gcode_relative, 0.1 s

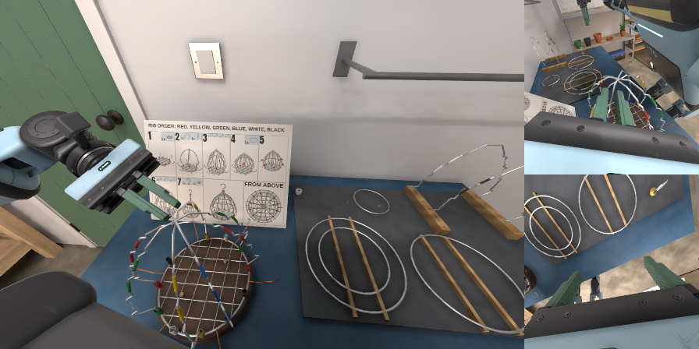R 383 -354 275, -1 0 -100, -1 -100 0, 110. L 335 225 247, -11 -93 -36, -92 24 -31, 13. Base. Head 18 40. Camera 213 26 466, 73 24 -64, 31 -95 0

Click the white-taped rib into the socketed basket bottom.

T2 G91 G1 X1.7 Y11.1 Z5.0
